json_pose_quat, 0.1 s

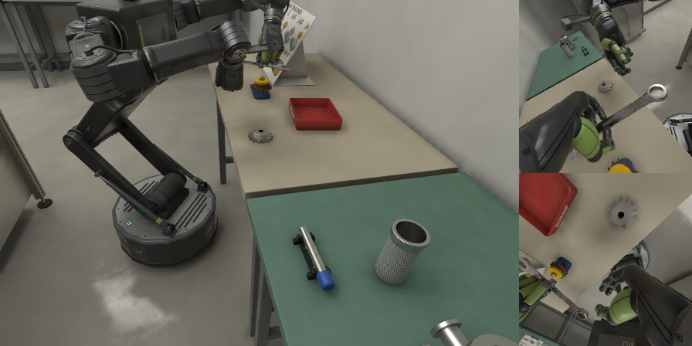R 421 -87 1019, -49 86 -14, 7 -12 -99, 24, tips 15 28 125, 24 66 126, 6 66 125, -10 40 66, -21 39 60. L 457 59 995, -26 -6 -96, -47 88 7, 7, tips 17 -31 106, 18 -61 108, 6 -45 65, -10 -41 58, -21 -40 53. Base. Camera 774 -902 1325, -23 75 -61, 94 33 4
{"right": {"position": [0.421, -0.087, 1.019], "rotation": [0.633, -0.731, -0.194, 0.167], "gripper": 0.024, "thumb": [0.015, 0.028, 0.125], "index": [0.024, 0.066, 0.126], "middle": [0.006, 0.066, 0.125], "ring": [-0.010, 0.040, 0.066], "little": [-0.021, 0.039, 0.060]}, "left": {"position": [0.457, 0.059, 0.995], "rotation": [0.133, 0.245, -0.960, -0.005], "gripper": 0.007, "thumb": [0.017, -0.031, 0.106], "index": [0.018, -0.061, 0.108], "middle": [0.006, -0.045, 0.065], "ring": [-0.010, -0.041, 0.058], "little": [-0.021, -0.040, 0.053]}, "base": [0.000, 0.000, 0.000]}

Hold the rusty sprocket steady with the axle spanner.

{"right": {"position": [0.422, -0.089, 1.018], "rotation": [0.634, -0.730, -0.194, 0.167], "thumb": [0.015, 0.027, 0.124], "index": [0.023, 0.066, 0.125], "middle": [0.007, 0.066, 0.126], "little": [-0.021, 0.040, 0.060]}, "left": {"position": [0.457, 0.057, 0.995], "rotation": [0.133, 0.245, -0.960, -0.006], "gripper": 0.003, "thumb": [0.017, -0.032, 0.105], "index": [0.019, -0.056, 0.105]}, "base": [-0.014, 0.017, -0.003]}
